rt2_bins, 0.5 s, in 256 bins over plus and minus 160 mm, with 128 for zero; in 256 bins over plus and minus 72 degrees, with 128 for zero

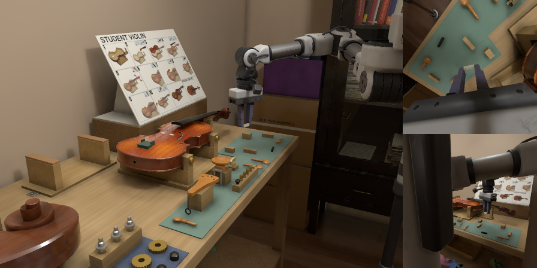R 644 -108 87, -1 0 -100, 61 80 0, 23. Base. Camera 342 1081 464, 34 -88 -33, -93 -36 0

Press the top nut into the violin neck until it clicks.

0 186 93 160 128 128 67 253 128 128 128
